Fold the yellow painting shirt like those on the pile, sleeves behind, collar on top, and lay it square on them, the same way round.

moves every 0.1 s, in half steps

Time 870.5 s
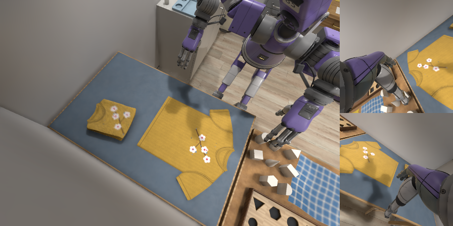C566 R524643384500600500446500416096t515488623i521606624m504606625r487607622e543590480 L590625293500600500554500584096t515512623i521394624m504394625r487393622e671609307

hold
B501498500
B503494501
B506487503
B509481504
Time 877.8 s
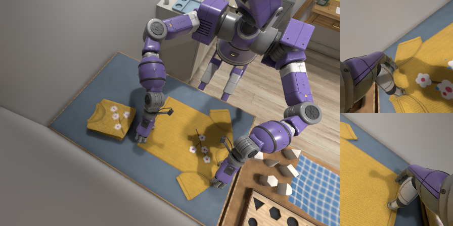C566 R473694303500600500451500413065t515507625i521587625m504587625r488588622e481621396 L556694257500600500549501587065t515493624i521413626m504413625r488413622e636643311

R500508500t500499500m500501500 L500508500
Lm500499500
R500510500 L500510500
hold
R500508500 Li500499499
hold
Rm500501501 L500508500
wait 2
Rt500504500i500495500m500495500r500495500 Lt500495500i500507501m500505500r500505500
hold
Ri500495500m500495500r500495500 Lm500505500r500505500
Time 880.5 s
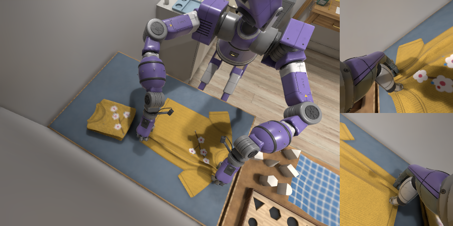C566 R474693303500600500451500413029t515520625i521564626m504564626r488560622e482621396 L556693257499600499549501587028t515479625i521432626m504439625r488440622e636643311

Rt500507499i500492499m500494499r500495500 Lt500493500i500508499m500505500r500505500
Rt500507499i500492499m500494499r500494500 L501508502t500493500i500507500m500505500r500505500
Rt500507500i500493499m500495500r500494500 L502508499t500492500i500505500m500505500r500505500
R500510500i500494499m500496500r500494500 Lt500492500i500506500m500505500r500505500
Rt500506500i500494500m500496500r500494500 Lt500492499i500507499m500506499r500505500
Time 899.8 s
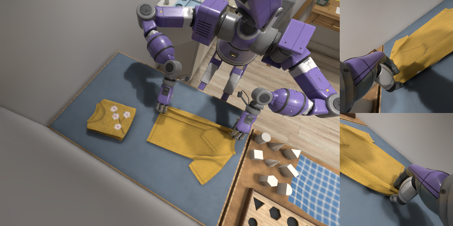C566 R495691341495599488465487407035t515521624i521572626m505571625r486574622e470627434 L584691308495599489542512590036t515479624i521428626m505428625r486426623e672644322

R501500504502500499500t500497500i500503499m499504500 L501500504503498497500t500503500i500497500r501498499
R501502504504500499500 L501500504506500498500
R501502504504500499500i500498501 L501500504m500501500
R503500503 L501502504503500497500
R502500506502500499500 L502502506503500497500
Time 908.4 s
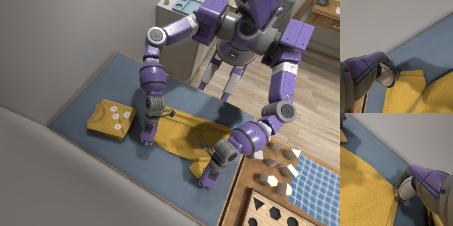C566 R478694298500600500464500407000t515543620i519558623m505558623r487558622e482628394 L539694252499600500536500593000t515449616i519445623m505445621r487441622e613645314

Rt505530482i501480491 L500506500
R500508500t506530482i501479491m500490496r500498500 Lt505480488i501520491m500507498r500503500
Rt506531482i503478491m500489496 L502508499t506479488r500503500
R500510500r500498500 Li501521491m501508498r500503500
Rt505532481i499477490m500489495r500498500 Lt505478487i497521491m501508497r500503500
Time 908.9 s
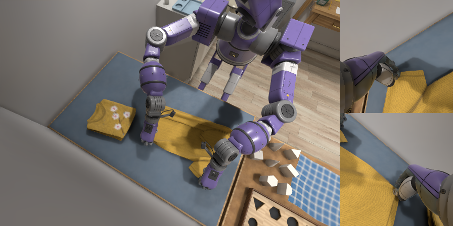C566 R478694297500600499464499407000t515544621i518558624m504556624r487555622e482628394 L539694252499600500536501593000t515447617i522446623m504447623r487446622e613645314

Ri501476489m501489495r500498500 L498510501t505478486i497521490m501509496r500503500
Rt506533480 Lt500513507i499497502m500498503
Ri500475489m501489495r500498500 Lt500510507i499501502m500500503r500505500
R500510500 L500510500m500501502r500505500
R500510500 Lt501504503i500504500m500504500
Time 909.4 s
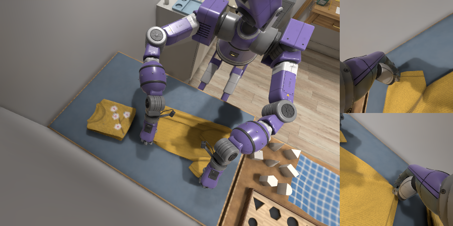C566 R478694298500600499464499407000t517544621i521558625m504555624r487552622e482628394 L539694252499600499536501593000t514453623i521446626m504448625r487452622e613645314

Rt505534479m501489495 Lt501501502i500506499m500505500
Ri498475488r500499500 L500510500i500506499m500505500r500501500
Ri498474488 L500510500t501499501i499506498
Rm501489495 Lt502490496i498511496m500505497
Rt504535478 Lt504473486i497520491m501510494
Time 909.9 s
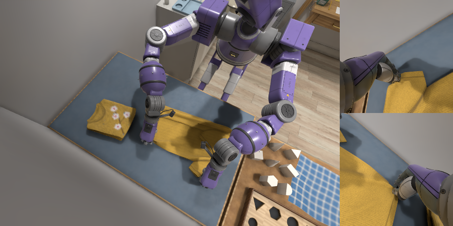C566 R478694298500600499464499407000t517544622i521557625m503554624r487551622e482628394 L539694252499600500536501593000t514454624i522448626m504452626r487453622e613645314

R500510500i498474487r500499500 Lt507459473i496528485m502514491
Rm502489494 Lt508460473i496529484
Ri498473487 Lt508462475
Rm501489494 Li496527485
Rt504536478
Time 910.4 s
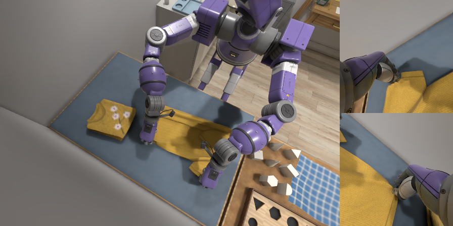C566 R478694298500600499464499407000t517544622i521557625m505553624r487551622e482628394 L539694252499600500536501593000t513449622i522450625m503452625r487453622e613645314

R503510500
Rr500499500 Lt508465476
Rm501488494 L502506499
R502508499 L502504499
R500506500t504536477 L501500502
R501502502498498501500 L503490503497498500500
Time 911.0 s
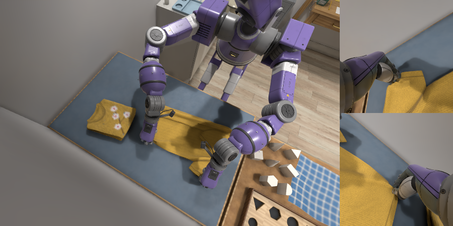C566 R478694298500600499464500407000t517544622i521557626m506554625r487550622e482628394 L539694252500600500536500593000t513449622i522450625m503452625r487453622e613645314

R501494502497498503500 L504478505496498501500
R503486503493498504500 L504468507494500502500
R501482504490500504500 L506462510494500502500
R501482507490500504500 L509460516491498502500
R502486506491500505500 L509468516491498502500
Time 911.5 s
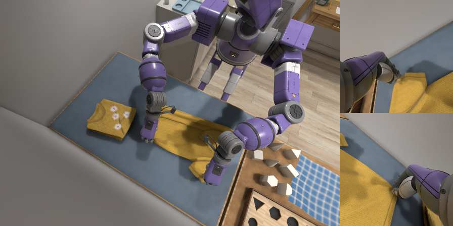C566 R478690299496600492465491407000t517544622i521558626m506554625r487550622e480626398 L541684255497600493534508594000t513449622i522450625m503452625r487453622e619643312

hold
Lt502508502i499499500m501497500r500496500
hold
R500500500 L500500500500500500500
Lt503484492i498515494m500505498
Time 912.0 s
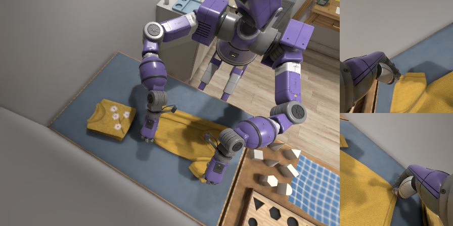C566 R478690299496599491465490407000t517544622i521558626m506554625r487550622e479626399 L541683255497600492534509594000t514452623i522446626m504451625r487449622e621642312

hold
Lt501493496i499510496m500502499
Lt501503500i500503499m500499500
Lt500505501i500501500m500498501
Lt500503500i500501500m499498501
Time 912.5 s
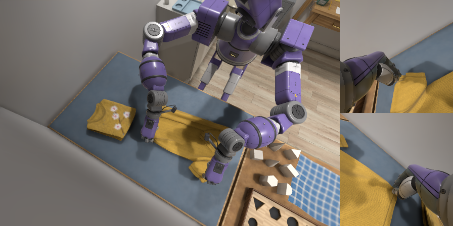C566 R478690299496599491465490407000t517544622i521558626m506554625r487550622e479626399 L541683255497600492534509594000t514453622i523447626m503451625r487449622e621642312

Lt499509502i501497501m499493502r500494501
L500502503t499522503i501485502m499481503r500488501
L500504503502500499500t500531502i501474502m499474502r500478500
L500506503504500499500t500525500i500478500m500478500
L500506503t501514499i499483499m502487498r501490499
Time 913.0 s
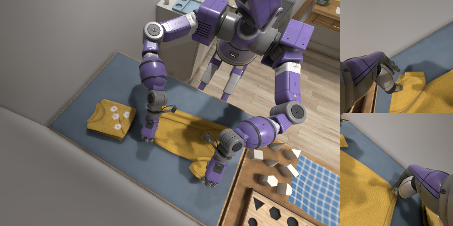C566 R478690299496599491465490407000t517544622i521558626m506554625r487550622e479626399 L541684256498600493534507594040t513481624i524427630m502426627r487429622e620642312

L500506503503500500500i498490497m502495498r500492499
L500504503502502499500t501501500i498497498
L500504503503502497500i499501498
L498506501504500499500
L498506501t501499501i499501499m501501500
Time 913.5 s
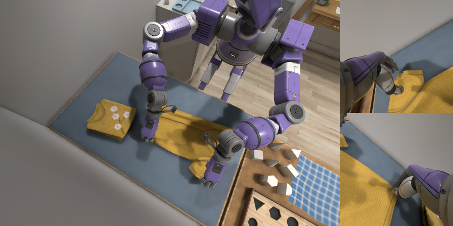C566 R478690299496599491465490407000t517544622i521558626m506554625r487550622e479626399 L541685257499600496535504594050t514486624i522421626m503421625r487421621e620643312

L500506503503500500500
L500506503502500499500m500501500
L500506500503500497500
L500508500
L498506501503500500500
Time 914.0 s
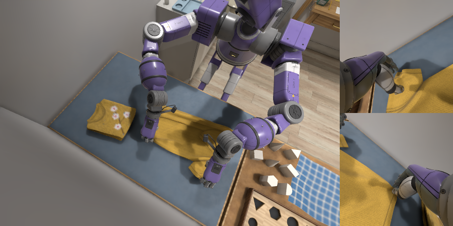C566 R478690299496599491465490407000t517544622i521558626m506554625r487550622e479626399 L541687257500600499535501594048t515485624i521422625m504422625r487421621e619643312

L498506501503500500500
L497504500
L498504501502500499500
L500502500
hold
hold
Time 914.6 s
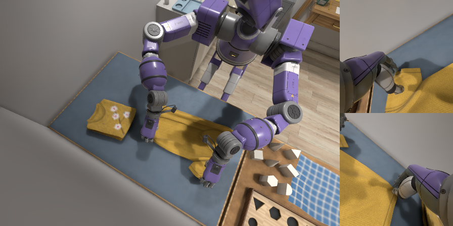C566 R478690299496599491465490407000t517544622i521558626m506554625r487550622e479626399 L541688257500600500535500594048t515485624i521422625m504422625r487421621e618644313

hold
L498502501
L500506500
L500510500
L500512500
L500512500
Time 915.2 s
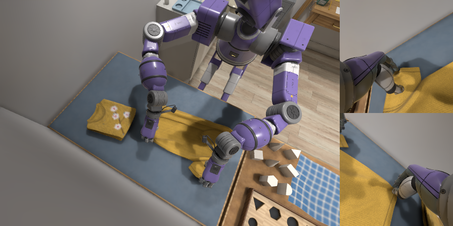C566 R478690299496599491465490407000t517544622i521558626m506554625r487550622e479626399 L540690257500600500535500594048t515485624i521422625m504422625r487421621e618644313

L500512500
L500510500
L501508502
hold
L500502500
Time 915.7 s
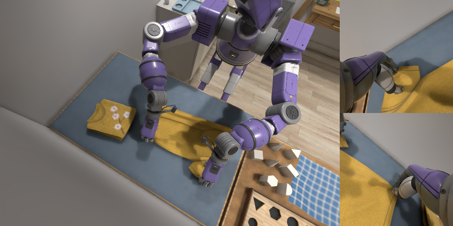C566 R478690299496599491465490407000t517544622i521558626m506554625r487550622e479626399 L541692258500600500535500594048t515485624i521422625m504422625r487421621e618646313

hold
hold
hold
L500504500
L500506500
L500508500
